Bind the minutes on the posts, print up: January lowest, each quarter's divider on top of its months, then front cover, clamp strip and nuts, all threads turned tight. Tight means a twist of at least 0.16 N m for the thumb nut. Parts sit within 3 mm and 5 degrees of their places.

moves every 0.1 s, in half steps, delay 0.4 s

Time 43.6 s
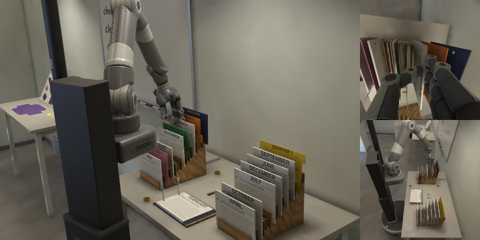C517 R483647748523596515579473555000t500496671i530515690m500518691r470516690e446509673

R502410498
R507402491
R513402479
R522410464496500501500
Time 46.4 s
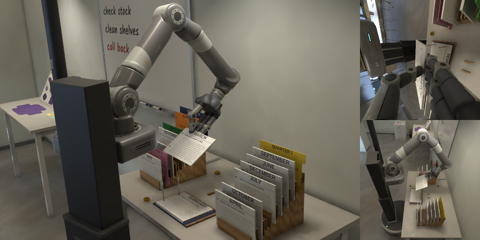C517 R504640677438565457554576537000t500497670i530517690m500518691r470517690e489524669

R487586478483500522500
R488584480486500518500
R490574485490500515500
R493554491495500507500
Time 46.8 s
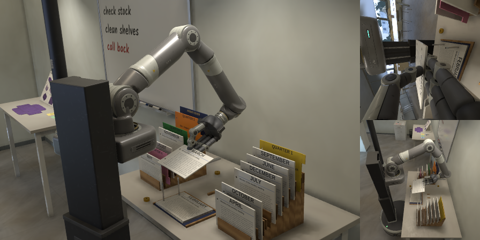C517 R501658670426545449537589525000t500497670i530517690m500518691r470518690e502546677

R497534496498500502500
R500516500
R500504500
hold
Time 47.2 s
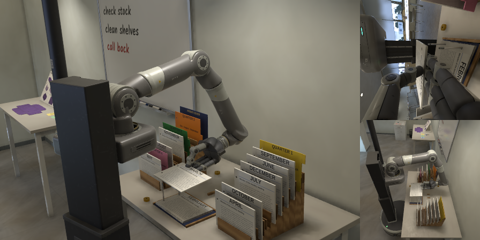C517 R498675666421527445523596515000t500497670i530517690m500518691r470518690e510571680

hold
hold
R500508502498498504500
R500516504495498505500
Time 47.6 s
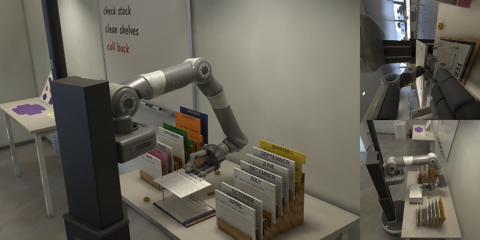C517 R498680666420526445522597514000t500497670i530517690m500518691r470518690e511576680

R499518506495498505500
R500516504496498503500
R500516500
R500514500500500502500
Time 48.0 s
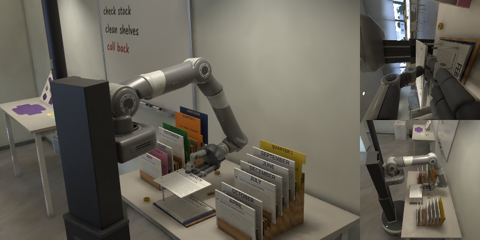C517 R498681666421525445521597514000t500497670i530517690m500518691r470518690e511577681

R504510502
R506506503
R502506500
R500508500
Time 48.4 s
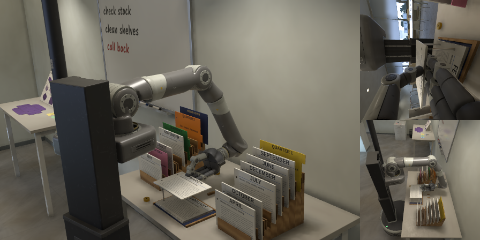C517 R498685667421521443518598511000t500497670i530517690m500518691r470518690e511584681

R500504500
hold
hold
R498516498500500496500
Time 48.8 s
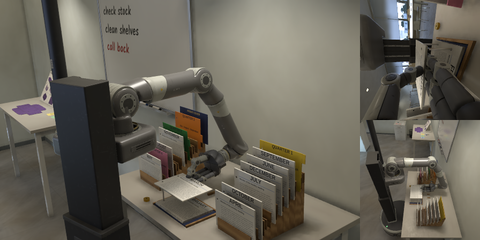C517 R498686667420521443517598512000t500497670i530517690m500519691r470518690e512586681

R498534498503500492500
R498542498505500493500
R498542500505500493500e493520507
R498540498503500492500
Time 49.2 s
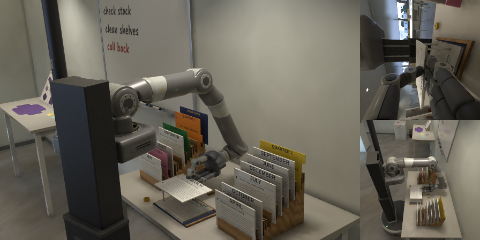C517 R498687667421521443517598512000t500497670i530517690m500519691r470518690e512587681

R498534500503500492500
R500520500
hold
hold
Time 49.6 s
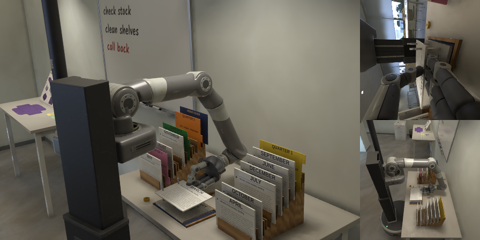C517 R498696667422527444523596515000t500497670i530517690m500519691r470518690e511591682

hold
R516500498t500502498
R533500496
R545498493
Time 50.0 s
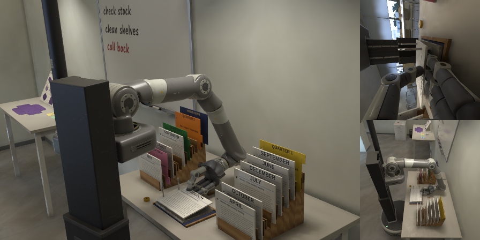C517 R498701667423530444526595516000t500497670i530517690m500519691r470518690e510593682

R549498492t500504497
R545498493t500505496
R539496495500500498500t500503498
R533486496505500495500t500500501
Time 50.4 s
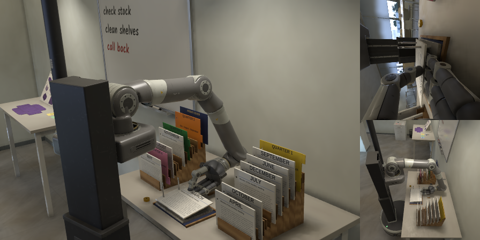C517 R500701666423530444526595516000t500496670i530516690m500518691r470518690e511595681

R525474495509500491500t500498503
R519456494512500483500t500497503
R519442492515500478500t500498502
R524434489517500474500
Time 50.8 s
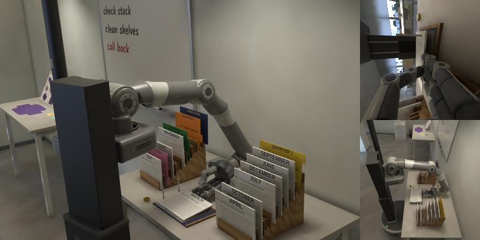C517 R509701665423531444526595516000t500498668i530512689m500515690r470512689e514598677

R528432485519500474500
R530430486519500474500
R530430488520500472500
R530430486520500472500
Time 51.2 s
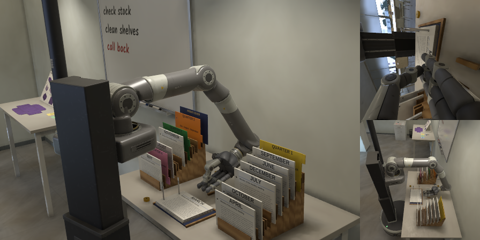C517 R516692664427545448537589525000t500496671i530512689m500514690r470511689e515580677

R530432484517500474500
R530432484517500474500
R530434486519500474500
R530434484519498474500
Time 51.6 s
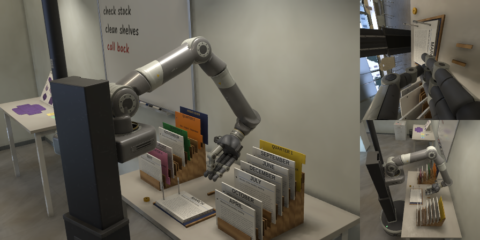C517 R522677661439566457555575537000t500496671i530512689m500514690r470511689e510551671

R533434480517500474500
R537438478517500474500
R539440477519500474500
R541442475519500474500
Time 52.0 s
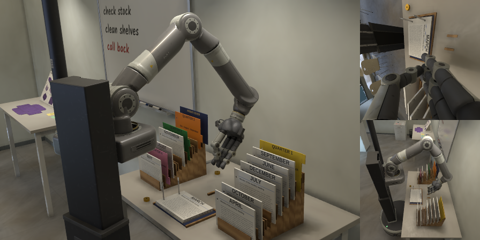C517 R529663658455583468569556547000t500496671i530512689m500514690r470511689e501529662

R544444471519500474500
R548448470517500474500
R553452466517500474500
R557458461517500474500
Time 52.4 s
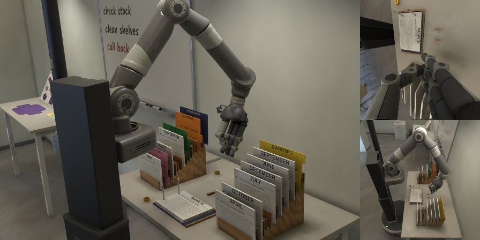C517 R538649653473594481578533553000t500496671i530512689m500514690r470511689e490512650

R562464457517500474500
R566470456517500476500
R568474454517500478500
R566480454515500478500
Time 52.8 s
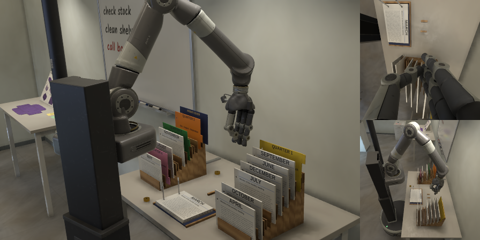C517 R547638648490599493582512556000t500496671i530512689m500514690r470511689e481503638

R557486459515500480500
R542496473510500485500
R526506485507500491500
R511508493
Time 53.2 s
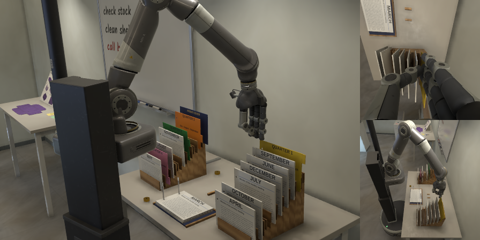C517 R564630637511599508582487556000t500496671i530512689m500514690r470511689e479500628

R502504498500500498500
hold
hold
Rt500489505
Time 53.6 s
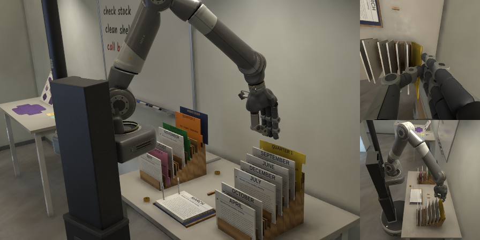C517 R574629631522596516579473554000t500496671i530512689m500514690r470511689e482501623

hold
Rt500491504
hold
hold
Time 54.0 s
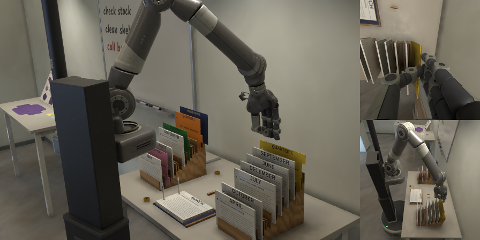C517 R574629630523596516579472554000t500496671i530512689m500514690r470511689e482501622

hold
hold
hold
hold
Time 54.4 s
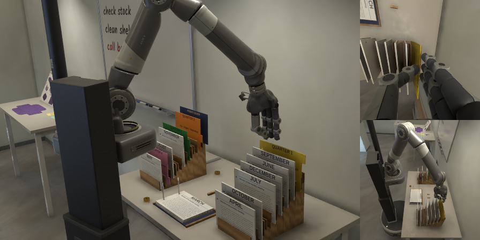C517 R574630630523596516579472554004t500486676i530512689m500513690r470511689e482501622

R506510499
R514522500500498500500
R514528500
R508530499
R500530498
R496528498
R492526497500502500500
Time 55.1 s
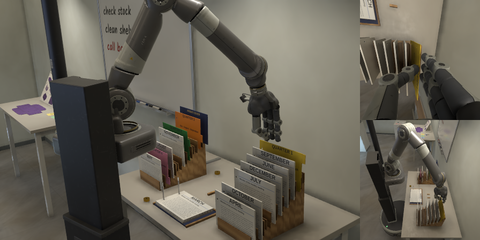C517 R576632630523596516579472555004t500486676i530512689m500513690r470511689e484502622

R491522495
R493514495
hold
hold
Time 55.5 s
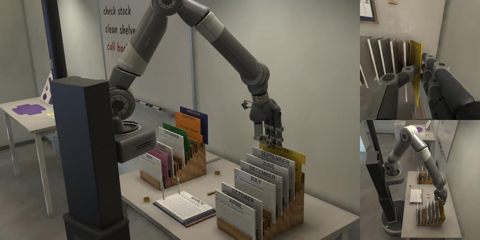C517 R576639630523596516579472555004t500486676i530512689m500513690r470511689e489505622

hold
Rt500517491
hold
hold
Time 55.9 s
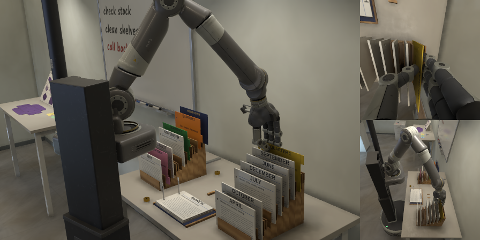C517 R575642629523596516579472554004t500486676i530512689m500513690r470511689e490505622

Rt500516490
Rt500516489
hold
Rt500513492i500495499m500494499r500494499
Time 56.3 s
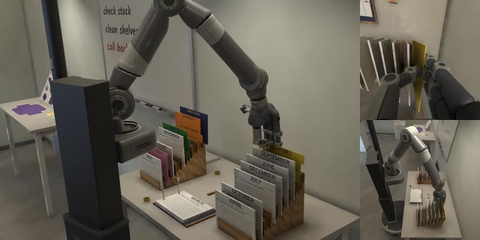C517 R575642629523596516579472555000t500495672i530513689m500514690r470512689e490505622

Rt500511493
hold
hold
hold
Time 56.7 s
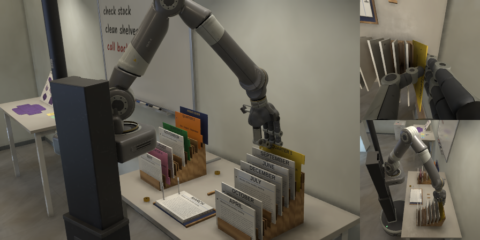C517 R575642629523596516579472555000t500499669i530515690m500517690r470515690e490505622

R496478498
R493452495
R492426497
R494408501
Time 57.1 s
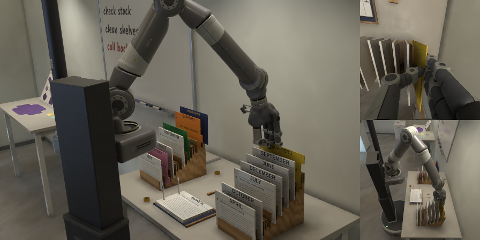C517 R575642629523596516579473555000t500499669i530515690m500518691r470515690e490505622

R493398509
R485398520
R472406533498500504500
R460422544495500509500
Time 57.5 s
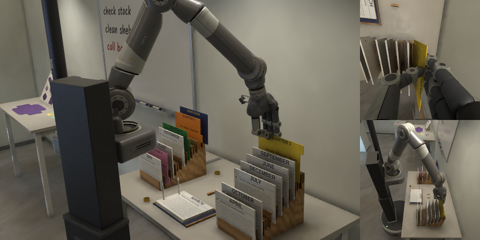C517 R574630629523596516579472554000t500499669i530516690m500517691r470515690e483501622

R450454550488500517500
R439486551483500524500
R436508547480500528500
R436520543480500530500
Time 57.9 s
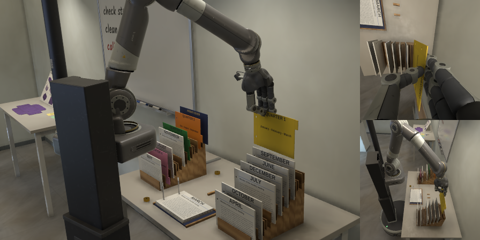C517 R569608634522597515580474555000t500499669i530516690m500517691r470515690e469495622

R437526541480500530500
R439532537480500530500
R439536535480500530500
R441540535480500530500
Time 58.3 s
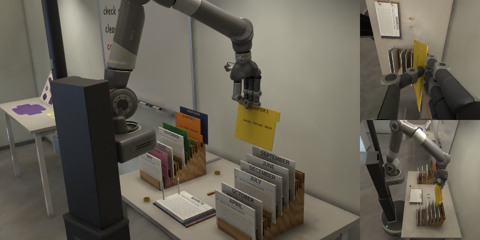C517 R555606644505600503582495556000t500499669i530516690m500517691r470515690e464494625

R444544533480500530500
R444548529480500530500
R446552526480500530500
R449554524480500528500
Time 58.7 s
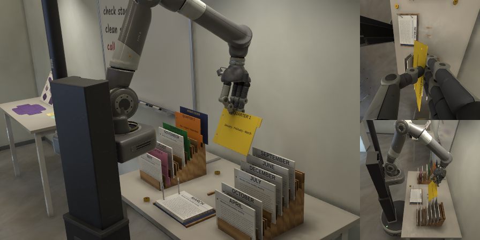C517 R543612651485598490581518555000t500499669i530516690m500517691r470515690e470497631

R451560522480500528500
R451564518480500528500
R452566516482500528500
R454570514482500528500
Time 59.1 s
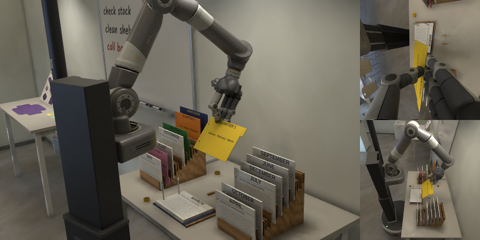C517 R528624658461588473573547550000t500499669i530516690m500517691r470515690e481504642

R456574513483500526500
R458576513483500526500
R458578511483500526500
R459582509483500524500
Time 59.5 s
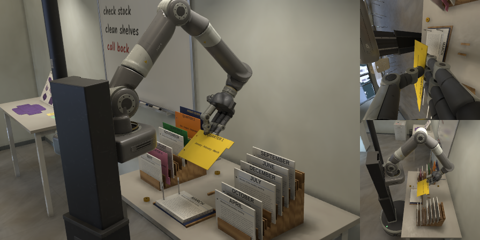C517 R517638661444573461560568542000t500499669i530516690m500517691r470515690e492516654

R459584509483500524500
R461586507485500522500
R467582508488500519500
R473574505490502515500
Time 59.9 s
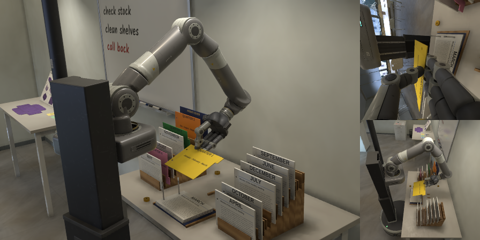C517 R507655664431554452544584531000t500499669i530516690m500517691r470515690e504535665

R484558502495502509500
R492538501498500504500
R498516500
hold
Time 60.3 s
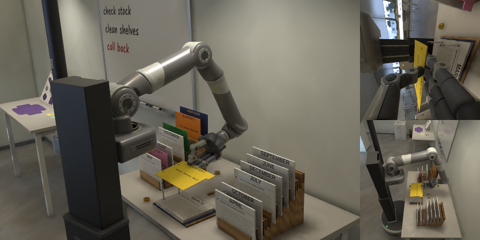C517 R499673666423536447530593521000t500499669i530516690m500517691r470515690e512559674

R500500500
hold
hold
hold
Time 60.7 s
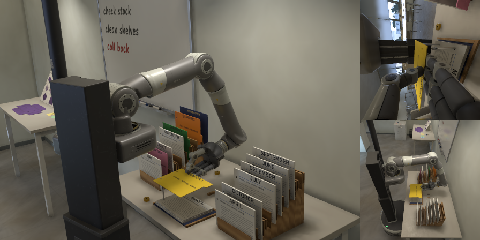C517 R497680666422532446526595518000t500499669i530516690m500517691r470515690e513570676

R502508500498500504500
R504516502497500508500
R503520504497498510500
R502520502497498508500
R500518502
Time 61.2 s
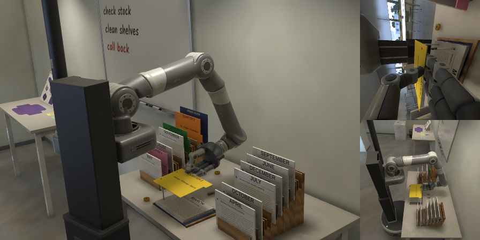C517 R497680666422533447527595519000t500499669i530516690m500517691r470515690e513570676

R500516500
R502512502
R504508502
R504506502
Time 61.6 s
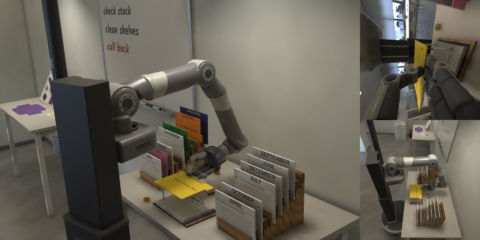C517 R498684667421527445521596517000t500499669i530516690m500517691r470515690e515579677

R500506500
R500504498
R500502500
hold
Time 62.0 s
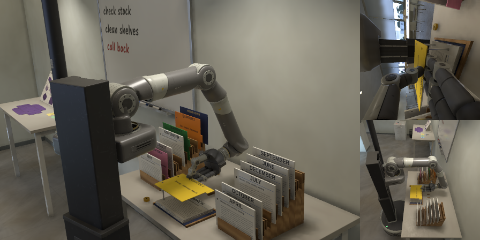C517 R499686667421526445521596516000t500499669i530516690m500517691r470515690e515582677

hold
R498514498502500498500
R496530498505500495500
R496538498505500493500
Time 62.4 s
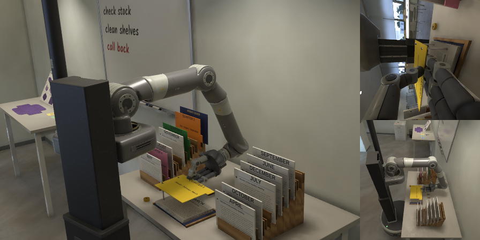C517 R499688667421527445521596517000t500499669i530516690m500517691r470515690e515583677

R498540500505500493500
R498538500505500493500
R498532500505500495500
R500518498502500496500
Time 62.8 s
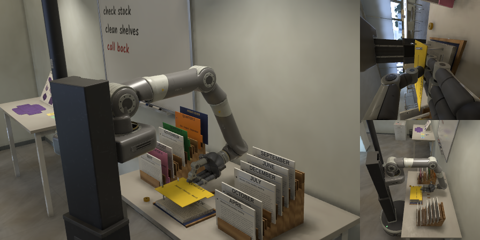C517 R498692667421530446523595519000t500499669i530516690m500517691r470515690e515584677

hold
hold
hold
R516500498
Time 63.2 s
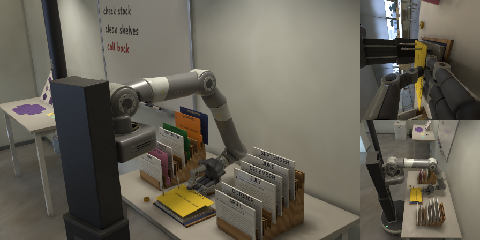C517 R498700667423535447527594522000t500499669i530516690m500517691r470515690e515588677

R533500496t500508495m500494499
R545500493m500495499
R553500492
R549498492
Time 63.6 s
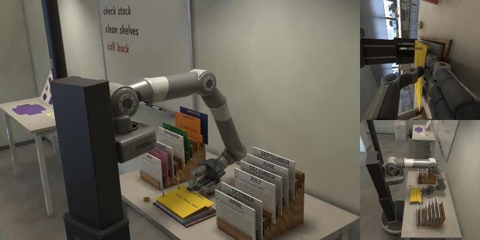C517 R498700667423535447528594522000t500498669i530516690m500517691r470515690e515588677

R541496493500500498500
R531484496505500495500
R523470495507500489500
R514454488512500481500
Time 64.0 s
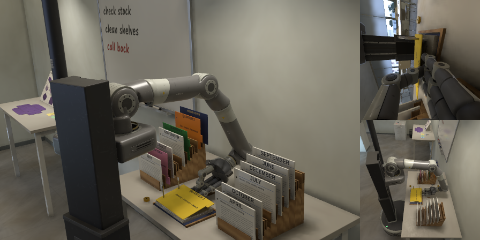C517 R506700666423535447528594522000t500501667i530512689m500516690r470511689e517591674

R506444481517500476500
R505438472520500472500
R504436468520500472500
R502438466518500472500
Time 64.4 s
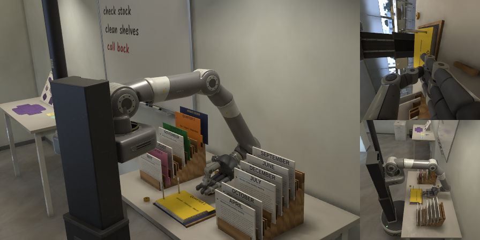C517 R514696664425542449534591526000t500500668i530510689m500516690r470509689e518587672

R502438464518500470500
R505438462520502470500
R503440462520502472500
R503444462520500472500
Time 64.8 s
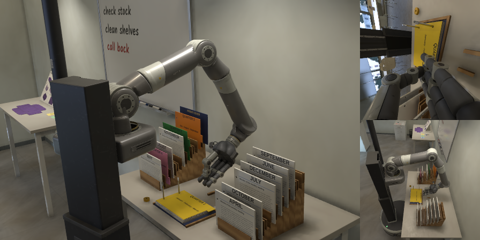C517 R515683658436564457551577538000t500500668i530510689m500516690r470509689e516556667

R505446460520500472500
R503448456520500472500
R504452452520500472500
R506458448518500472500
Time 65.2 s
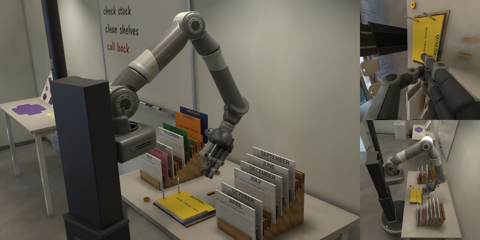C517 R516670650453582468567557548000t500500668i530510689m500516690r470509689e506529656

R509464445518500472500
R512474439520500472500
R512482433520500472500
R515494427520500472500e463480441
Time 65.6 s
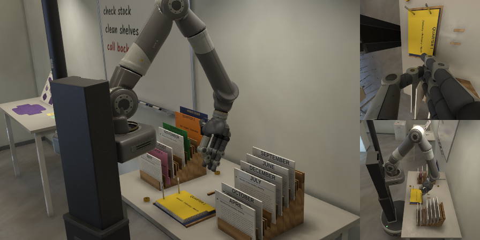C517 R518659640473595482577532555000t500500668i530510689m500516690r470509689e491510641

R517506426517500474500e480490447
R516512435513502479500e497498455
R514514449510502485500e507502461
R511514457507500489500e511506457
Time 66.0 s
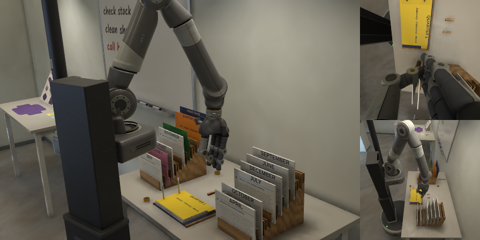C517 R520654628492600495582509557000t500500668i530510689m500516690r470509689e478499627

R509514459507500489500e512506449
R509514461507500489500e511508445
R508516465505500489500e509510443
R508516469505500491500e506512438
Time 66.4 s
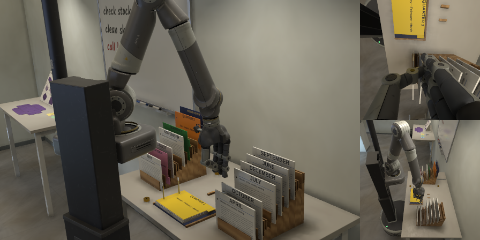C517 R524656614508599506582490556000t500500668i530510689m500516690r470509689e476498616

R508514469505498491500m500495499e500514432
R508518471505498491500e499518425
R505522476505500493500
R504516486
